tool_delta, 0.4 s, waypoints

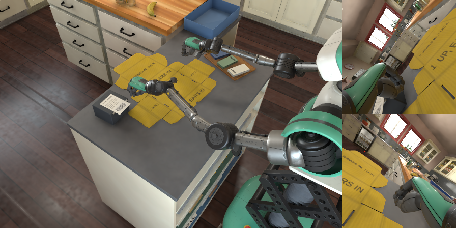R 71 946 1232, -31 90 29, -66 -43 62, 0, tips 15 41 123, 24 50 126, 6 50 125, -10 41 60, -21 40 54. L -176 949 940, -48 87 8, 62 40 -68, 0, tips 15 -41 124, 24 -50 125, 6 -50 125, -10 -41 60, -21 -40 54. Base. Camera 1871, 0 76 65, 100 0 0

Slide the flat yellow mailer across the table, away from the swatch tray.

R501475545500500500500t500503499i499499500m500499500r500500500l500500501 L514521542501500500500t500497499i499502499m500502499r500499500l500500501
